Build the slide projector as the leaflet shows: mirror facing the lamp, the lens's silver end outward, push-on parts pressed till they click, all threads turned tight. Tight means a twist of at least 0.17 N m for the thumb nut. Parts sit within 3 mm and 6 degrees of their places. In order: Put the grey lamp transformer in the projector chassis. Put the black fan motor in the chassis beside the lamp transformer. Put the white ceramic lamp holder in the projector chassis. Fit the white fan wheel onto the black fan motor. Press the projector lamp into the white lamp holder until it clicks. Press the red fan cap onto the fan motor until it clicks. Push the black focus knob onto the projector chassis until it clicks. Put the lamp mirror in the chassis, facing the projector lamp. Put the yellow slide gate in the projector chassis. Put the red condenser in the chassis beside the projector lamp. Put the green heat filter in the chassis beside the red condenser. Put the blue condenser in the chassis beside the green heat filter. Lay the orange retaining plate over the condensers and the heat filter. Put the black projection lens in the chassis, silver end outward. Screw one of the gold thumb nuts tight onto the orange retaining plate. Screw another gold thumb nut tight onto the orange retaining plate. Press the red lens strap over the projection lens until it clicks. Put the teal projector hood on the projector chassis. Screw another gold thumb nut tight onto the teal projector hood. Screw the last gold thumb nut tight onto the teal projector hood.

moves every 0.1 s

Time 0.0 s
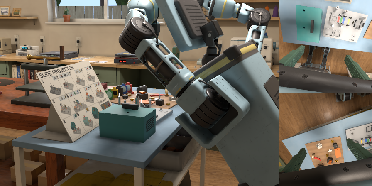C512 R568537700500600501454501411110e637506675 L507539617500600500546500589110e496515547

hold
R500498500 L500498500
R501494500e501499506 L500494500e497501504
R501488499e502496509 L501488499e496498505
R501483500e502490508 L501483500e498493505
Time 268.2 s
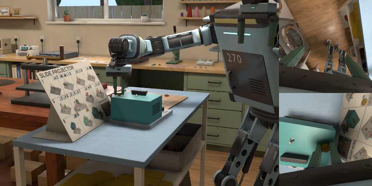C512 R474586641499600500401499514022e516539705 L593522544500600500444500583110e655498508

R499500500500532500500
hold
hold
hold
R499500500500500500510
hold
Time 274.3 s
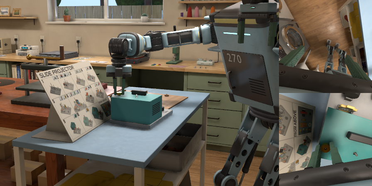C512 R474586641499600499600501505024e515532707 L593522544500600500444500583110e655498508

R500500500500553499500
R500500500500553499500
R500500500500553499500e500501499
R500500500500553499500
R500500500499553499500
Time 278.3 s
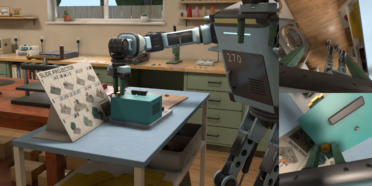C512 R474587640499600499576500436032e515533706 L593522544500600500444500583110e655498508

R500500500500447500500
R500500500501447500500
R500500500500447501500e499495500
R500500500500447501500
R500499501500447501500
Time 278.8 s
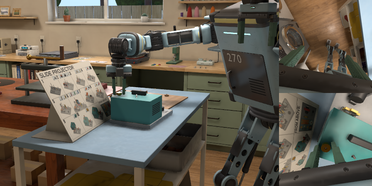C512 R474586641499600499596501527032e515532706 L593522544500600500444500583110e655498508

R500501500500447500500
R500501500500447500500e499496500
R500500500500446501500
R500499500500446501500
R500499500500447501500
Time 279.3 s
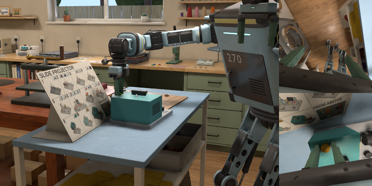C512 R474586641499600499530501595032e514531707 L593522544500600500444500583110e655498508

R500500500500447500500
R500500500500447500500e500495500
R500500500500447501500
R500500500500447501500
R500502500500451500500
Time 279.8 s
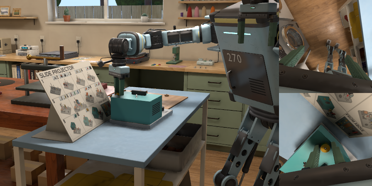C512 R474587641499600499445500584032e514530707 L593522544500600500444500583110e655498508

R500500499500469500500
R500500500500488500500
hold
hold
R500500500500501500468
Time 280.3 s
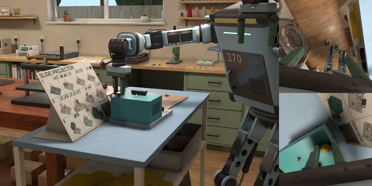C512 R474587641499600499424500565032e514530707 L593522544500600500444500583110e655498508

hold
R500500500500500500500
hold
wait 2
R500500500500522500500e499498500
R500500500500545500500
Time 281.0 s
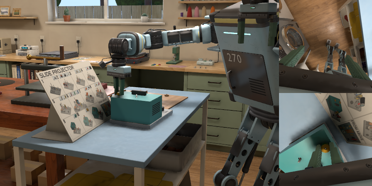C512 R474587640499600499427500568022e514530707 L593522544500600500444500583110e655498508

R500500500500555500500
R500500500500555499500
R500500500500555499500e500500499
R500500500500555499500
R500500500500555499500
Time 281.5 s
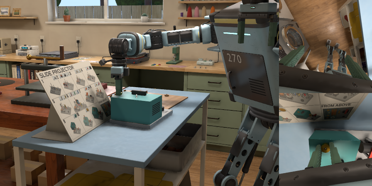C512 R474587641499600500527501596022e514531706 L593522544500600500444500583110e655498508

R500500500500555499500
R500500500500555500500e500501500
R500500500500555500500
R500500500499555499500
R500500500499556499500
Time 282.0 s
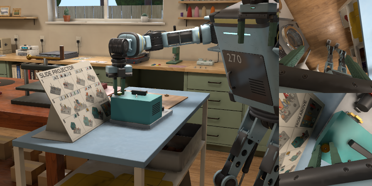C512 R474587641499600500596501528022e515532706 L593522544500600500444500583110e655498508

R500500500500556499500e501501499
R499500500500555499500
R499500500500555499500
R499500500500555499500
R499500500500555499500e500502500
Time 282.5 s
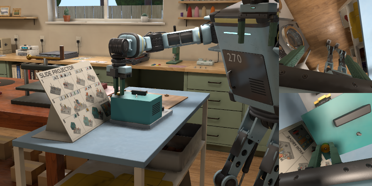C512 R474587641499600500574501433022e515534706 L594522544500600500444500583110e655498508

R499500500500555500500
R499500500499555500500
R499500500499556500500
R499500500499556499500e501502500
R499499500499554499500
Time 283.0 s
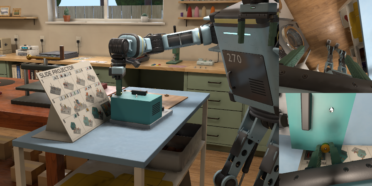C512 R474587641499600500481500402022e515536706 L593522544500600500444500583110e655498508

R499499500500550500500
R499500500500544500500
R499500500500537500500
R499499500500532500500e500500500
R499499500500530500500
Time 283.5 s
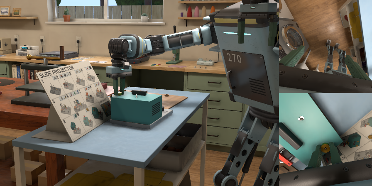C512 R474587641499600500420499440022e516537705 L593522544500600500444500583110e655498508

R499499500500528500500
R500499499500519500500
R500500499
hold
hold
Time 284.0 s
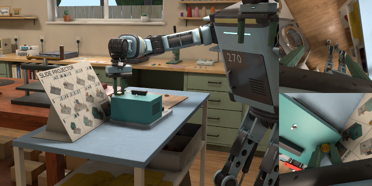C512 R474587641499600500407499463023e516538705 L593522544500600500444500583110e655498508

R500500499499501500510
R500500499499501500508
hold
R500500500
R500495500
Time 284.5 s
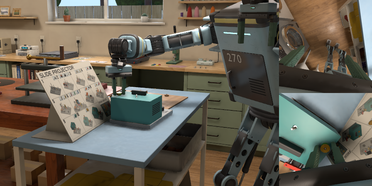C512 R473587640499600499407499463031e516538705 L593522544500600500444500583110e655498508

R500485500
R502478505500501500500
R506476514500502500500
R511483527500504500500
R516494540500506500500e506498544
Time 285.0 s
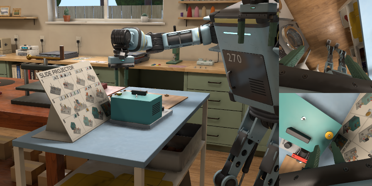C512 R477577648499600499405499468031e516535712 L593522544500600500444500583110e655498508

R519504548501508500500
R520509550501508499500
R521512550500508499500
R521514550500508499500
R521515550500509499500
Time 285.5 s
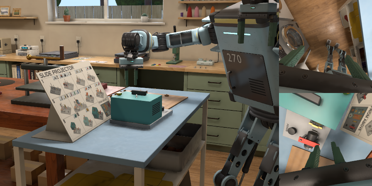C512 R487583675499600500402499482031e524536740 L593522544500600500444500583110e655498508

R520516549500509500500
R520516549500508500500
R520515550500508499500
R520515550500508499500
R520516549500508499500
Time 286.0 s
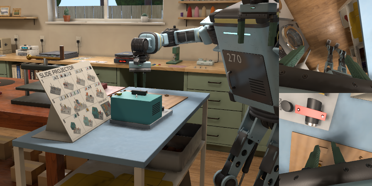C512 R498591702499600499400499498031e541531763 L593522544500600500444500583110e655498508

R521516549500508500500
R521515549500508500500
R520515549500508500500
R520515549500508499500
R520516548500508499500
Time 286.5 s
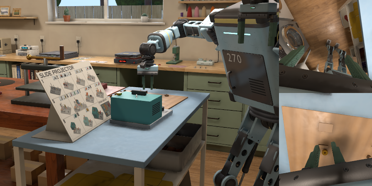C512 R509599729500600499401500512031e560517777 L593522544500600500444500583110e655498508

R518517546500508500500e528481511
R515517537501506500500e521488508
R510516525500504500500e510494503
R506513514
R502507505
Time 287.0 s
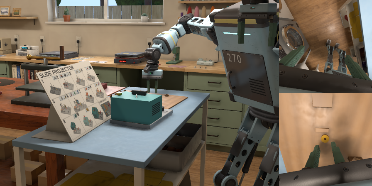C512 R514608744500600499402500520031e568511780 L593523544500600500444500583110e655499508

R500501501501500500500
hold
hold
R498504495500501500510
R497509490
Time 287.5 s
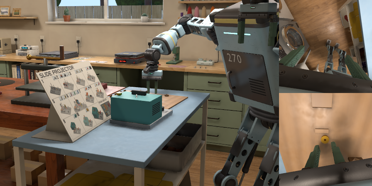C512 R514609742500600500402500521038e568512780 L594522544500600500444500583110e655498508

R497514491
R498516495
R499515498
R500512500501500501500
R501507500
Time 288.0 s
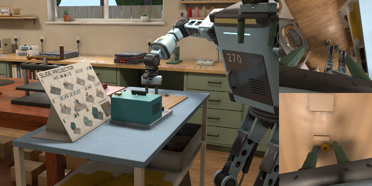C512 R513616740499600501402499521041e563516779 L593522544500600500444500583110e655498508

R501502500500500500500
R500500500
hold
R500500500500500500460
hold
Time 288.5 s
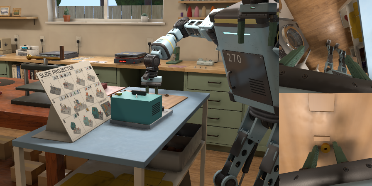C512 R513616740499600501402499521031e563516779 L593522544500600500444500583110e655498508

hold
hold
R500498500
R499491498500498500500
R498483493500496500500
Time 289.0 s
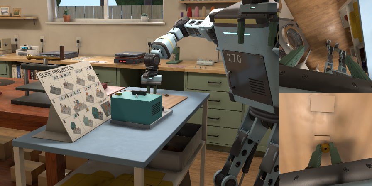C512 R513615740500600501402499520022e563516779 L593522544500600500444500583110e655498508

R497478482500492500500
R495477472500487500500
R493479465500483500500
R492482462500482500500
R493484461500482500500
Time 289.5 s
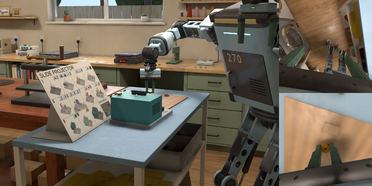C512 R511603725499600501400499496022e559518777 L593522544500600500444500583110e655498508

R493484461500482500500
R493484461500481500500
R493485461500481499500
R493484461500482500500
R493484461500482500500
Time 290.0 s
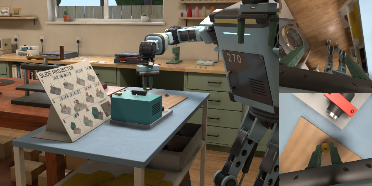C512 R507595704499600501407500463022e547528769 L593522544500600500444500583110e655498508

R493484461500482500500e473513476
R492485461500482500500
R492485461499482500500
R493485461499482500500
R493484461500481500500
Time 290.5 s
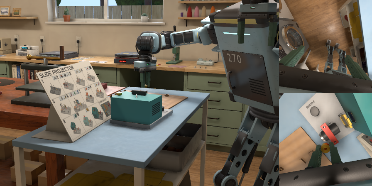C512 R503586681499600500427500431022e533535754 L593522544500600500444500583110e655498508

R493484461500481500500
R493485461500482500500
R493485462500482500500
R493485462500482500500
R493486461499482500500e483495463
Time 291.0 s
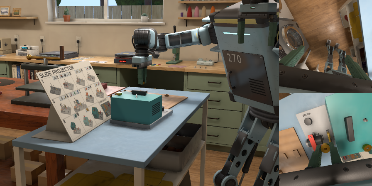C512 R500577660500600500455500411022e522537735 L593522544500600500444500583110e655498508

R493488461499482500500
R493489461500482500500
R493492461500481500500
R493496462500482500500
R493502465499484501500
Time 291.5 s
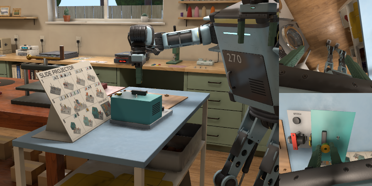C512 R496573639500600500487500401022e516534714 L593522544500600500444500583110e655498508

R494509470499486501500
R496515480499490500500
R498517489500491500500
R499512496500477500500
R500504499499459500500e499496500
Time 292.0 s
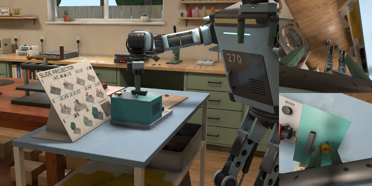C512 R495580631500600500513500401022e515537705 L593522544500600500444500583110e655498508

R500500500499450500500e499492502
R500500500500448501500
R500500500500448500500
R501500500500448500500
R500499500499448500500
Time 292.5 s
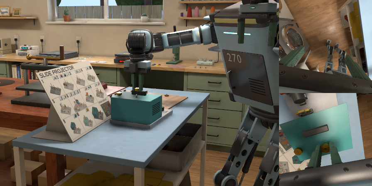C512 R495580631500600500592500461022e515534705 L593522544500600500444500583110e655498508

R500500500499447500500e499494502
R500500500500447500500
R500500501500448500500
R500499500500448500500
R500500500499448500500
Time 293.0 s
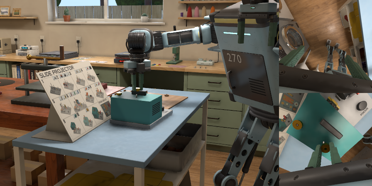C512 R495580631500600500584500554022e515532706 L593522544500600500444500583110e655498508

R500500500499447500500e499495501
R500500500500448501500
R500499500499448501500
R500500500499448500500
R500500501500448500500e500495500
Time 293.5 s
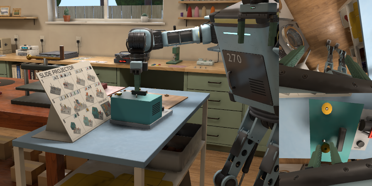C512 R495580632500600500504500600022e514531706 L593522544500600500444500583110e655498508

R500500500500451500500
R500499499500469500500
R500502500500488500500
R500500500
hold
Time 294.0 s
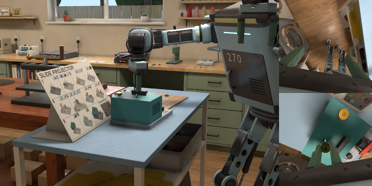C512 R495580631500600500467500594022e514530706 L593522544500600500444500583110e655498508

R500500500500497500500
R500500500500479500500
R500500500500459500500
R501500500499449500500e499496501
R501500499499451500500
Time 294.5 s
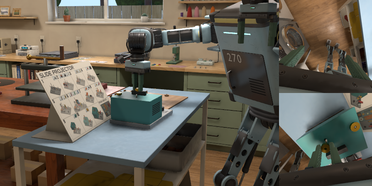C512 R495580631500600500425500567022e514529706 L593522544500600500444500583110e655498508

R499501499500466500500
R497502499500482500500
R496505499500491500500
R497507499499495500500
R499508499499497501500
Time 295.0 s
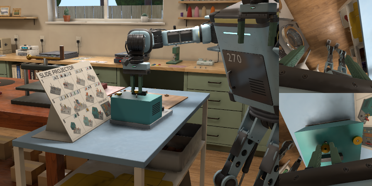C512 R494582631500600499406500535022e514529705 L593522544500600500444500583110e655498508

R500509500
R500510500500500500500
R500510500500504499500
R500506500500522500500
R500502500501542499500
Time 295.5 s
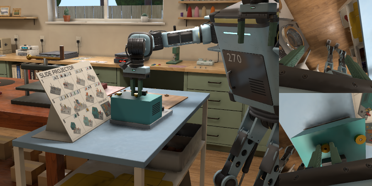C512 R493586631499600499411500546022e515532706 L593522544500600500444500583110e655498508

R500502500500553499500e500501499
R500502500500555499500
R500502501500555499500
R500502501500555499500
R500502501500555499500
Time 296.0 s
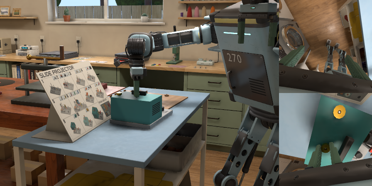C512 R493586631499600499499501600022e515533706 L594522544500600500444500583110e655498508

R500502501500555499500e500503500
R500501501500555499500
R500501501500555499500
R500501501500556499500
R501501501500555499500
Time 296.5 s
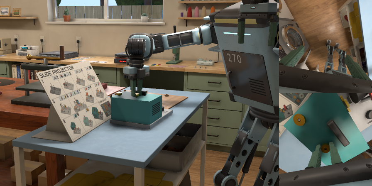C512 R493586631499600499584501554022e515536706 L594522544500600500444500583110e655498508

R501501501500555499500e501503499
R501501501500555499500
R501501501500555499500
R501501501500555498500
R501501501500554498500e500504499
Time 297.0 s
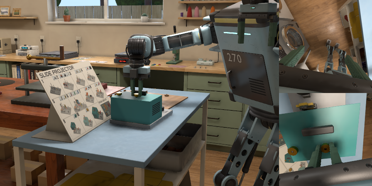C512 R494586631499600499591501458022e516538705 L593522544500600500444500583110e655498508

R501501501500554499500
R501501500500555499500
R501501500500555499500
R501501500500554499500
R501501500500554498500e501505499
